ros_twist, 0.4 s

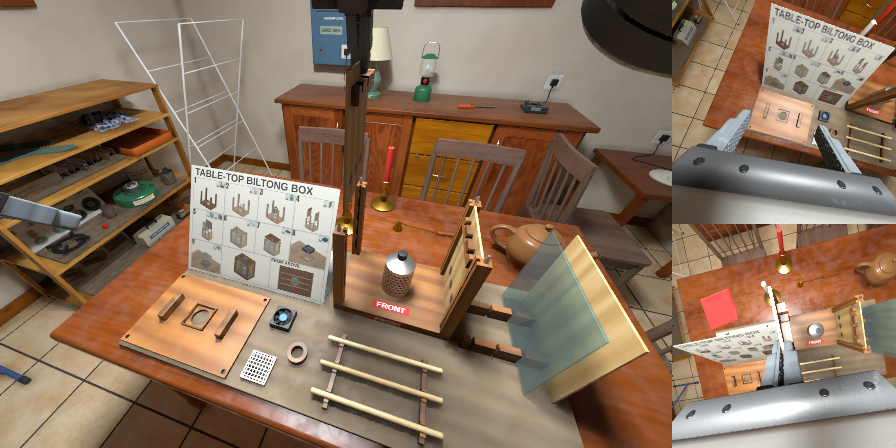R 574 -10 542, 34 -8 -94, -22 -97 0, 3. L 360 399 405, 56 -10 -82, -18 -98 0, 90. Base. Camera 124 5 608, 76 3 -65, 5 -100 0

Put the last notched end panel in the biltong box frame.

right_twist: {linear: {x: 0.004, y: 0.004, z: -0.011}, angular: {x: 0.00, y: 0.01, z: -0.07}}
right_gripper: {position: 0.000}
left_twist: {linear: {x: 0.000, y: 0.000, z: 0.000}, angular: {x: 0.00, y: 0.00, z: 0.00}}
left_gripper: {position: 0.090}
cmd_vel: {linear: {x: 0.000, y: 0.000}, angular: {z: 0.000}}
